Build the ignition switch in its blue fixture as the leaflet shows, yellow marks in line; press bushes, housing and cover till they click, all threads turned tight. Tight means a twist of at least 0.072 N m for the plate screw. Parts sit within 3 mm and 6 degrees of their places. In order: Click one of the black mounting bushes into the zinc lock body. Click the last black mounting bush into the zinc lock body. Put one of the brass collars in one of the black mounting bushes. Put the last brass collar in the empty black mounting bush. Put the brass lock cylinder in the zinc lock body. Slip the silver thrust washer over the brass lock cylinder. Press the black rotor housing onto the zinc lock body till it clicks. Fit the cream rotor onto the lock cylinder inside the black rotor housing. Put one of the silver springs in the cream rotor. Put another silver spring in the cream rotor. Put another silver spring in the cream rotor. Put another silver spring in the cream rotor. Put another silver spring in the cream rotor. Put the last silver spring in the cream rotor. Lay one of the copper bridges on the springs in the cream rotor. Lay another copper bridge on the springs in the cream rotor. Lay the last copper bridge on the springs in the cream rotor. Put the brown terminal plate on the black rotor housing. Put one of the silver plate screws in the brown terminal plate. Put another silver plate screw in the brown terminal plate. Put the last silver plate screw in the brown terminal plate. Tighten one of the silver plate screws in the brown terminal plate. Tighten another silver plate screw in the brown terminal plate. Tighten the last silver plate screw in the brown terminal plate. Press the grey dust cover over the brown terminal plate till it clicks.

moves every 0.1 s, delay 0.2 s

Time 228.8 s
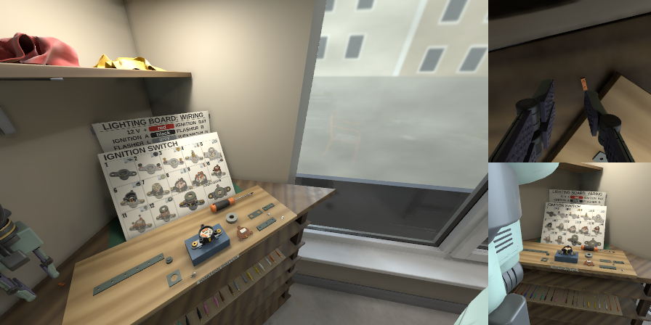C528 R379605301501600500546499589027e408557216

R502500504500549501500e496510504
R502501504500548500500e496510505
R501503504500546500500e496510505
R501506504500541500500e497510502
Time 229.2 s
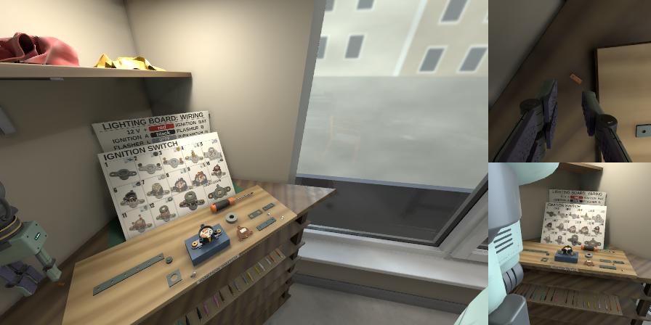C528 R379605302500600500592500539026e407561218

R501508503500530500500
R501509502500517500500
R500507500
hold
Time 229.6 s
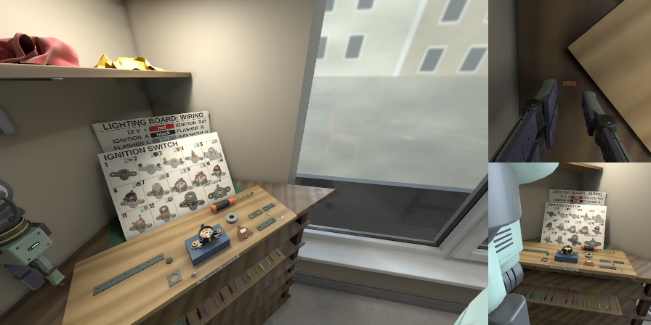C528 R380608304500600500599500490026e405565219

R500500500500500500500
hold
R500500500
R500501500500500500497
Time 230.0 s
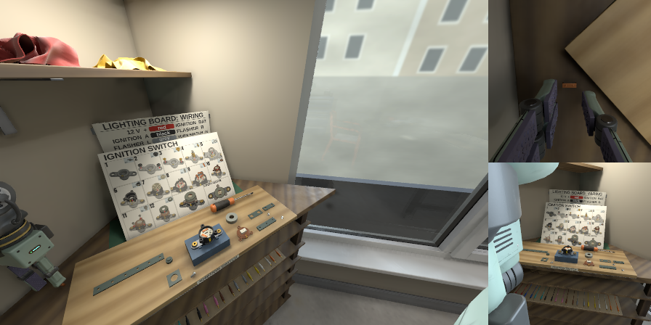C528 R380609304500600500599500487026e405566219

R500505500
R501509500
R500512500
R500512500
